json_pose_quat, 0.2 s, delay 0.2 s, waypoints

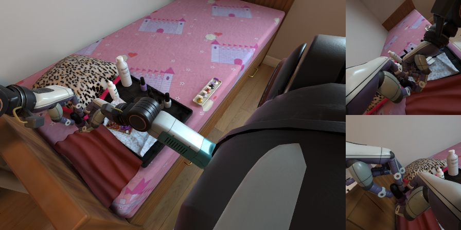R 510 -109 190, 42 79 -46, 88 -47 0, 14, tips 15 24 122, 15 70 123, 7 37 87, -8 31 78, -18 32 70. L 513 -106 226, 3 -1 -100, -34 94 -2, 16, tips 15 -30 122, 24 -61 123, 7 -61 122, -8 -29 64, -17 -31 56. Camera 117 -58 613, 36 -47 -81, -79 -61 0
{"right": {"position": [0.510, -0.109, 0.190], "rotation": [0.268, -0.730, -0.441, -0.448], "gripper": 0.014, "thumb": [0.015, 0.024, 0.122], "index": [0.015, 0.070, 0.123], "middle": [0.007, 0.037, 0.087], "ring": [-0.008, 0.031, 0.078], "little": [-0.018, 0.032, 0.070]}, "left": {"position": [0.513, -0.106, 0.226], "rotation": [0.011, -0.173, 0.985, -0.009], "gripper": 0.016, "thumb": [0.015, -0.030, 0.122], "index": [0.024, -0.061, 0.123], "middle": [0.007, -0.061, 0.122], "ring": [-0.008, -0.029, 0.064], "little": [-0.017, -0.031, 0.056]}}

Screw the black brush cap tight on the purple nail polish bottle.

{"right": {"position": [0.512, -0.107, 0.191], "rotation": [0.264, -0.734, -0.443, -0.442], "gripper": 0.015, "middle": [0.007, 0.036, 0.086], "little": [-0.018, 0.033, 0.070]}, "left": {"position": [0.514, -0.105, 0.226], "rotation": [0.012, -0.169, 0.985, -0.009], "gripper": 0.001, "thumb": [0.017, -0.045, 0.117], "index": [0.023, -0.055, 0.121], "middle": [0.006, -0.054, 0.120], "ring": [-0.008, -0.029, 0.063], "little": [-0.016, -0.031, 0.058]}}
